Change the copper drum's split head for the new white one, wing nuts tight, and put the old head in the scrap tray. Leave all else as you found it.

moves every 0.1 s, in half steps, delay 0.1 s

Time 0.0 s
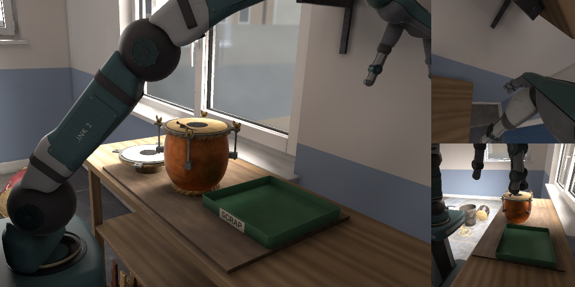C517 R579517405500600500600500500096t515488623i521606624m504606625e472509402

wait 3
Re494490500
hold
Re489482501
Re487478500
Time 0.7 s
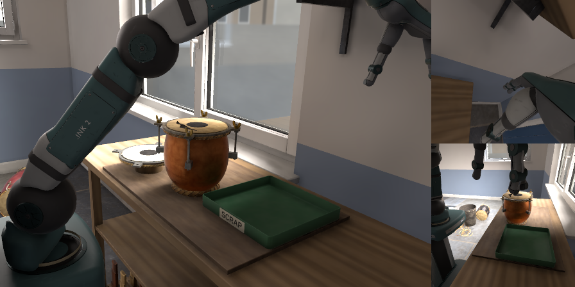C517 R579518405500600500600500500096t515488623i521606624m504606625e472508402

R500500500e487474500
R500502500e487474500
Re487472500
Re485470500
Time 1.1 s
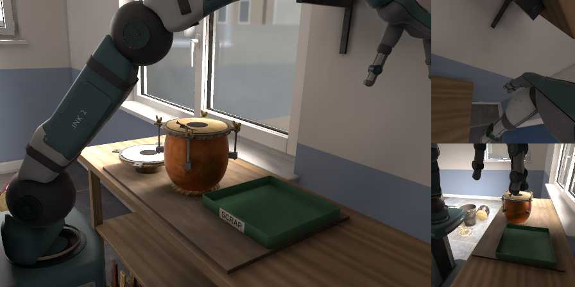C517 R579518405500600500600500500096t515488623i521606624m504606625e469503402

Re485468500
Re485466500
Re485462500
Re487462500
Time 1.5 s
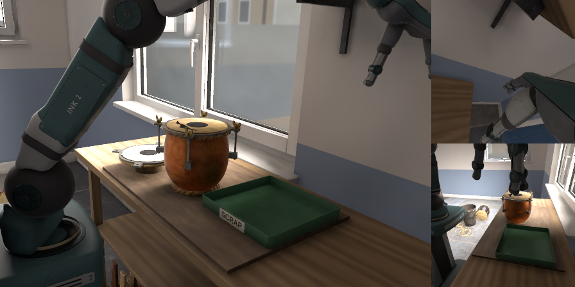C517 R579518405500600500600500500096t515488623i521606624m504606625e466496402

R500502500e487460500
Re487460500
Re489458501
Re490456499
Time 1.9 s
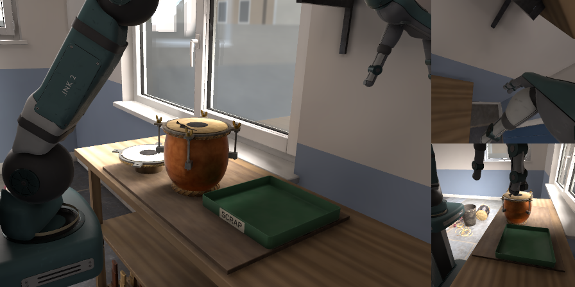C517 R579518405500600500600500500096t515488623i521606624m504606625e464488402

Re492454500
Re492454500
Re494454500
Re496454501
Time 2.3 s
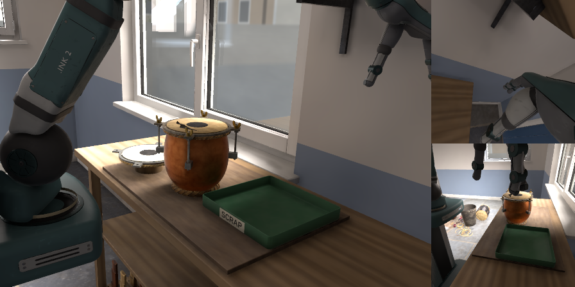C517 R579518405500600500600500500096t515488623i521606624m504606625e462478402

Re496454501
Re498456499
Re498458499
Re500458500
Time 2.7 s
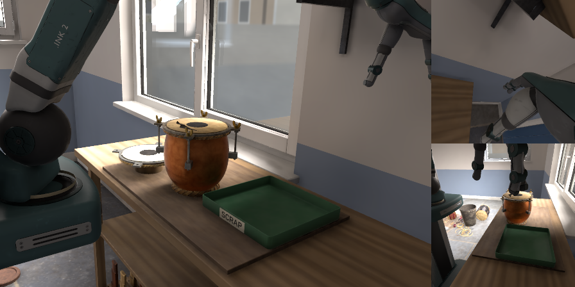C517 R579518405500600500600500500096t515488623i521606624m504606625e461467402

Re500458500
Re502458501
Re502458501
Re504458499
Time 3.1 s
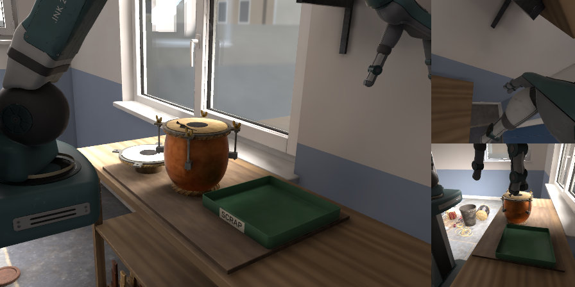C517 R579518405500600500600500500096t515488623i521606624m504606625e462458402

Re504458499
Re506460500
Re506460500
Re506460500
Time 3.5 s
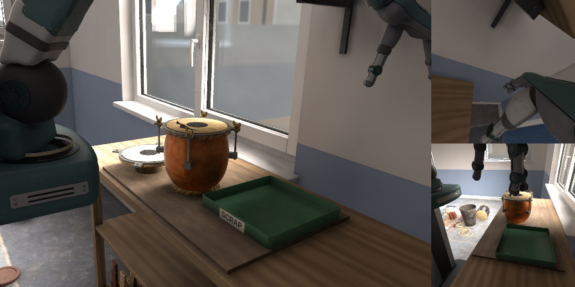C517 R579518405500600500600500500096t515488623i521606624m504606625e463449402

Re508460500
Re508462500
Re510464501
Re511464499
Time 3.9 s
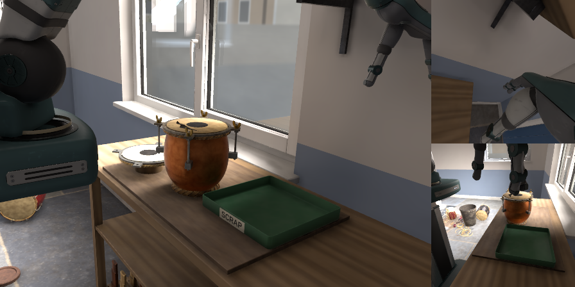C517 R579518405500600500600500500096t515488623i521606624m504606625e465441402

Re511464499
Re513464500
Re513464500
Re513464500
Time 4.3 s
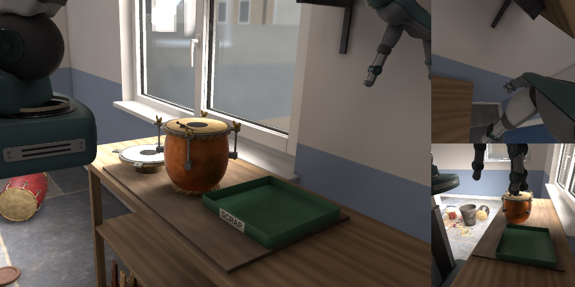C517 R579518405500600500600500500096t515488623i521606624m504606625e467435402

Re515466500
Re515466500
Re515466500
R500498500e515468500
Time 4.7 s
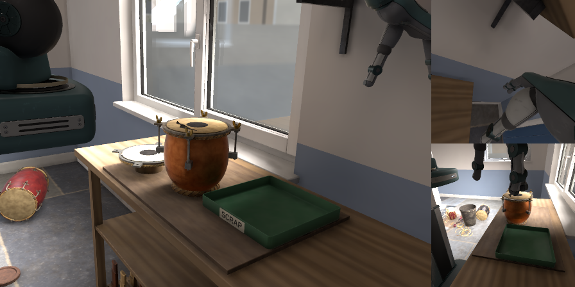C517 R579518405500600500600500500096t515488623i521606624m504606625e470426402

Re515470500
Re515472500
Re515474500
Re513478500
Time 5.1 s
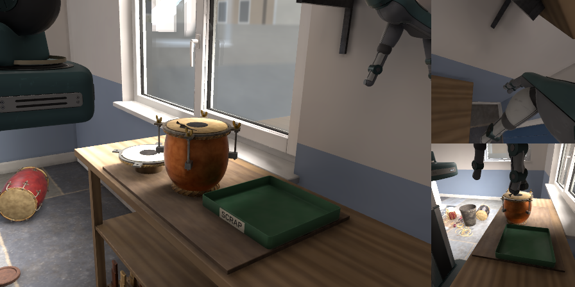C517 R579518405500600500600500500096t515488623i521606624m504606625e474420402

Re511482499
Re510484501
Re508484500
Re508486500
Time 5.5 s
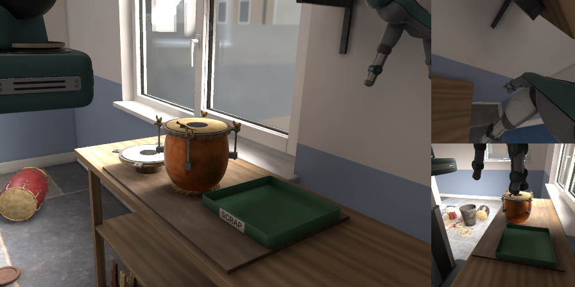C517 R579518405500600500600500500096t515488623i521606624m504606625e475418402

Re508486500
R500498500
Re504490499
hold
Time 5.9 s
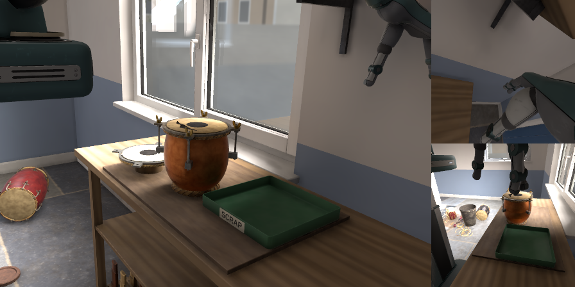C517 R579518405500600500600500500096t515488623i521606624m504606625e477415402

Re504492499
hold
hold
hold
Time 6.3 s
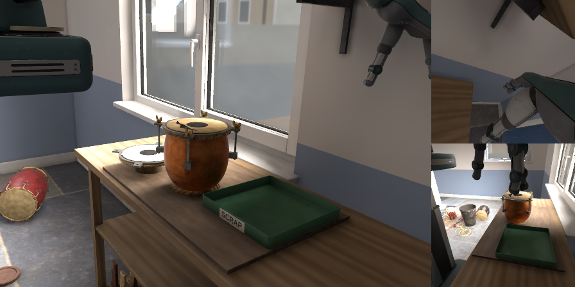C517 R579518405500600500600500500096t515488623i521606624m504606625e478414402

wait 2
R500500500e504494499
Re508488500
Re513484500
Re515482500
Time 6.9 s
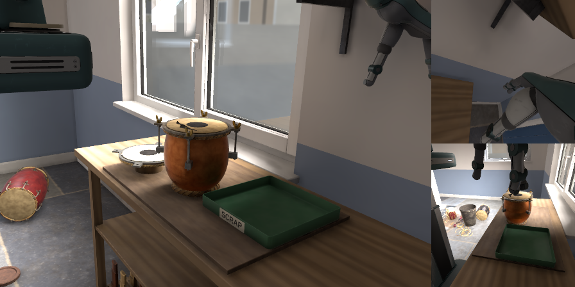C517 R579517405500600500600500500096t515488623i521606624m504606625e479413402

Re517480499
Re519478500
Re517480499
Re515482500
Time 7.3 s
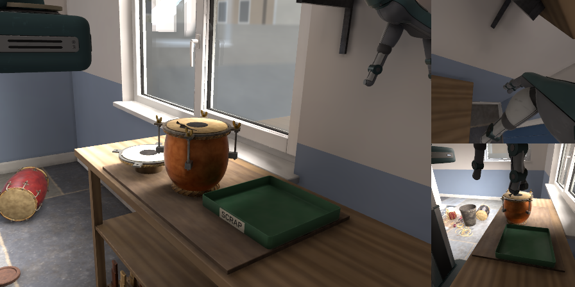C517 R579518405500600500600500500096t515488623i521606624m504606625e483407402

R500500500e513486500
R500498500e508488500
hold
hold
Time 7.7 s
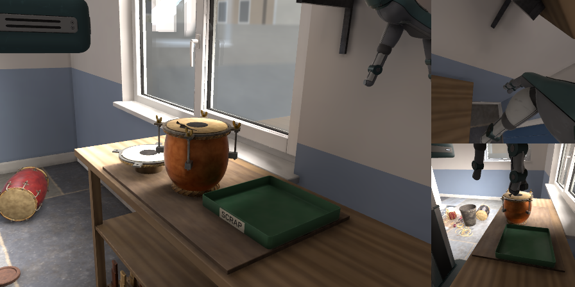C517 R579518405500600500600500500096t515488623i521606624m504606625e485405402

hold
hold
hold
R479506548501490498500
R460512596501482498500
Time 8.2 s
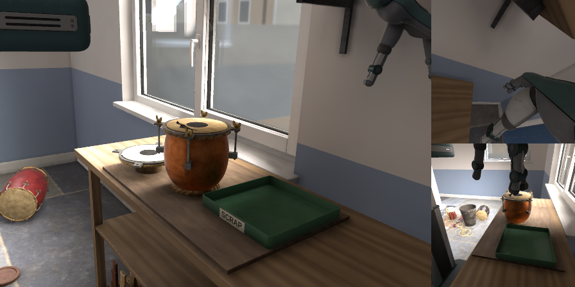C517 R579518405500600500600500500096t515488623i521606624m504606625e485405402

R445514619501478498500
R441514618501478496500
R436516612501476496500
R430516610501476496500
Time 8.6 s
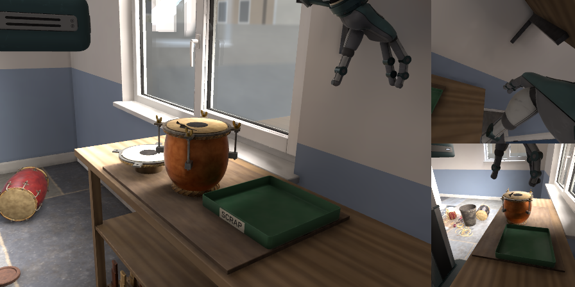C517 R569520427502600500599498514096t515488623i521606624m504606625e482403411

R425516609501476498500
R419518607501476498500
R414518601503476497500
R410516596503476497500
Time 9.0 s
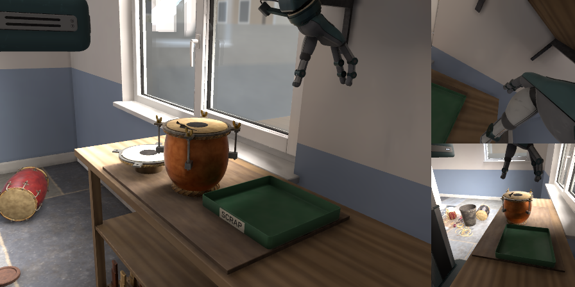C517 R554524449505600501595495532096t515488623i521606624m504606625e477400420

R405516592502474499500
R400518588502474499500
R396520581503474497500
R391518575503474497500
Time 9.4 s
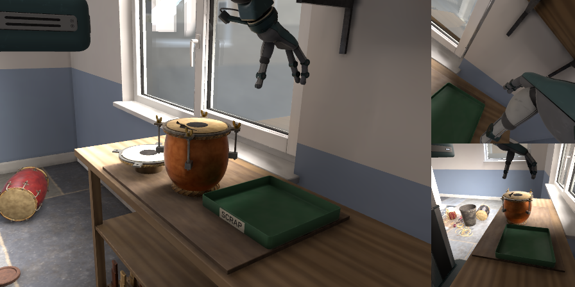C517 R535528468507600503587493548096t515488623i521606624m504606625e472399429

R389518568503474497500
R384520563502472499500
R379520555502472499500
R376520550504472499500
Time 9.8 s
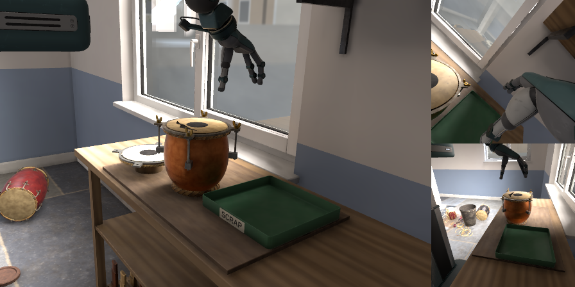C517 R512532481509599506576489564096t515488623i521606624m504606625e466399438

R374522541505472497500
R382520531504472499500
R423512518502482501500
R468504509
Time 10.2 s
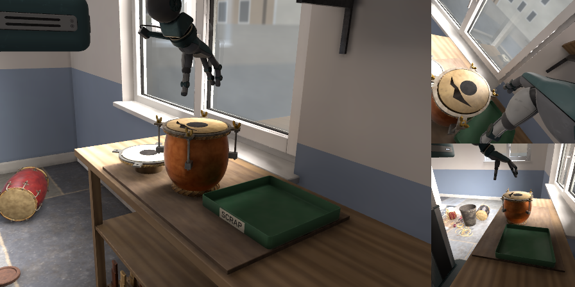C517 R485536490509599511560486579096t515488623i521606624m504606625e458401449

R493502502
hold
R496502499499500502500
R488504490488504513500
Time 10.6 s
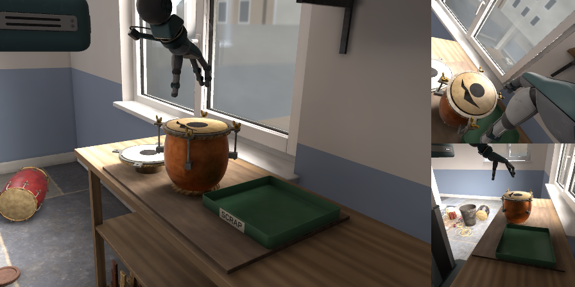C517 R483536491508599511559486580096t515488623i521606624m504606625e457401449

R480508477475508528500
R475508471469512534500
R473510471469514534500
R475510473467514534500
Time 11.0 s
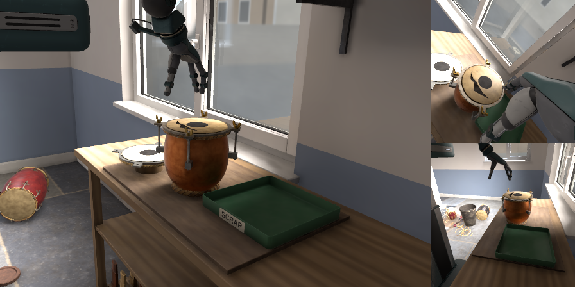C517 R479538486492600497564507577096t515488623i521606624m504606625e455398447

R478510476468514530500
R488506486480510519500
R495502494
R499500498498500501500
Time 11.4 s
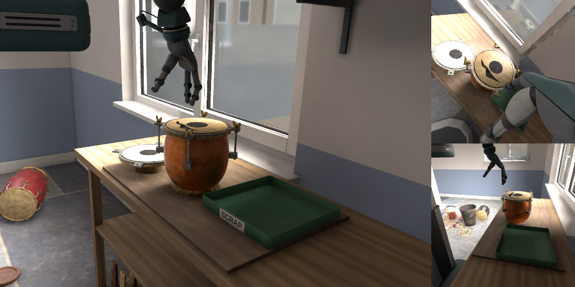C517 R474540481471593479566536566096t515488623i521606624m504606625e455398446

hold
hold
R503518524491526514500
R504538547483554528500
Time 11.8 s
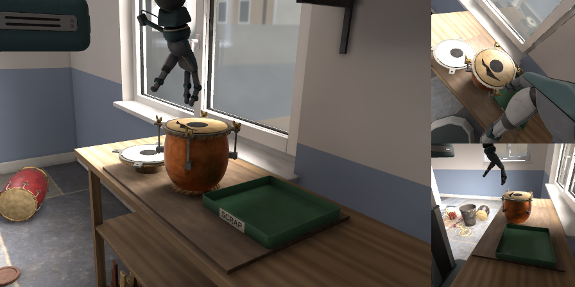C517 R473540481469593478567537565096t515488623i521606624m504606625e456399448

R508550561476566530500
R510548557475564526500
R506528535483540514500
R501508511
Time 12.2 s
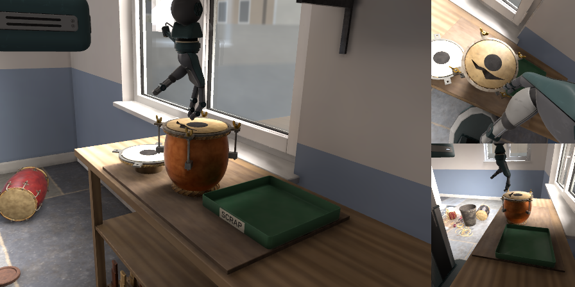C517 R474549493443580483577560523096t515488623i521606624m504606625e461411458

R499500498500502500500
hold
R502502501
R501516502
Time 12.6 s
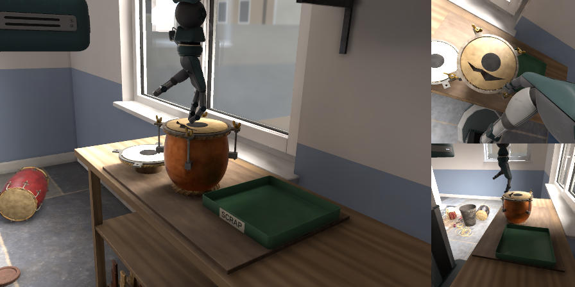C517 R474550493442580484577560521096t515488623i521606624m504606625e461412459

R499528502
R499530502
R499522498500492500500
R495512488500456500500
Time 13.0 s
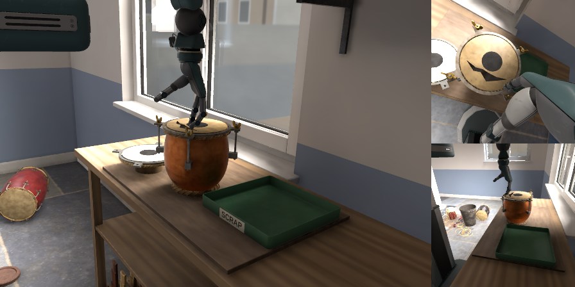C517 R474554494442580484577560521096t515488623i521606624m504606625e462415461

R490504478500416500500
R489500469500396500500
R492498464500392500500
R502498461500390500500
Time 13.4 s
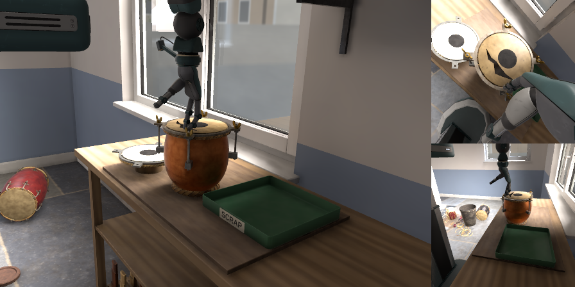C517 R473556489457580458557560556096t515488623i521606624m504607625e462416462

R510500459500390500500
R519500464500390500500m501497501
R530500471500390500500m501496501
R535500481498390499500m501495501
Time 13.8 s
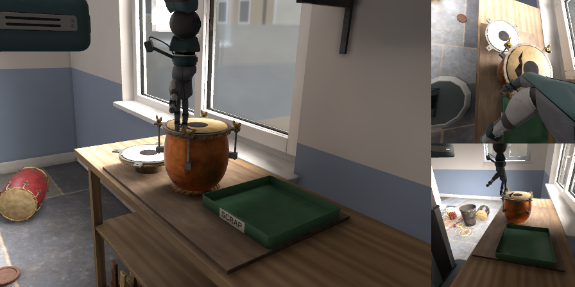C517 R476556480500580440501560580096t515488623i521606624m503609625e461415461

R537500488498392501500
R539500497498392499500m501494501
R541500504500390500500
R538500512500390500500
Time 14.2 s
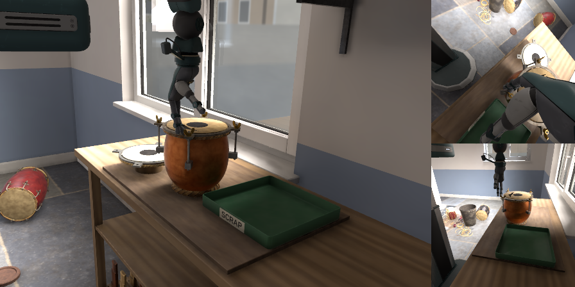C517 R486556479543580458443560556096t515488623i521606624m504608625e463415460

R536498519500390500500m500495501
R531498528500390500500m500495501
R525500533500392500500m500494501
R516500536500392500500m499494501
